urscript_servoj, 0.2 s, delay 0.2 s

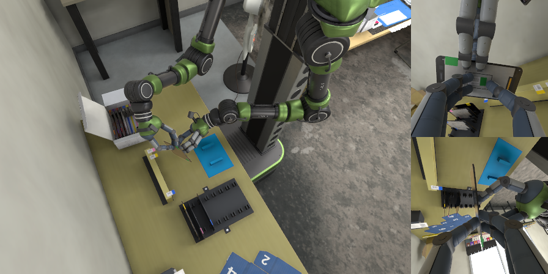R joints -20 23 95 32 -83 -155, 536 104 1047, -38 58 -72, -92 -35 19, 0, tips 0 -7 145, 12 6 147, -12 7 146. L joints -29 -23 121 -14 -36 76, 511 112 1011, 96 25 -7, 15 -76 -63, 22, tips 0 20 146, 12 -18 147, -12 -18 147. Torso joints 682. Base. Camera 673 537 1963, -25 -38 -89, -84 55 0
servoj([-0.3451, 0.4065, 1.6579, 0.5603, -1.4427, -2.7104]) # right
rq_move(255) # right
set_thumb([0.000, -0.007, 0.145]) # right
set_index([0.012, 0.006, 0.147]) # right
set_middle([-0.012, 0.007, 0.146]) # right
servoj([-0.5047, -0.4034, 2.1073, -0.2497, -0.6337, 1.3343]) # left
rq_move(211) # left
set_thumb([0.000, 0.020, 0.146]) # left
set_index([0.012, -0.018, 0.147]) # left
set_middle([-0.012, -0.018, 0.147]) # left
set_torso([0.682])
set_base([0.000, 0.000, 0.0000])

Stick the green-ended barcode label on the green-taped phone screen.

servoj([-0.3469, 0.4060, 1.6628, 0.5726, -1.4438, -2.7243]) # right
set_thumb([0.000, 0.011, 0.136]) # right
set_index([0.012, -0.011, 0.138]) # right
set_middle([-0.012, -0.011, 0.137]) # right
servoj([-0.5016, -0.4022, 2.1096, -0.2398, -0.6374, 1.3292]) # left
rq_move(200) # left
set_thumb([0.000, 0.022, 0.146]) # left
set_index([0.012, -0.023, 0.147]) # left
set_middle([-0.012, -0.021, 0.147]) # left
set_base([0.000, 0.000, -0.0002])
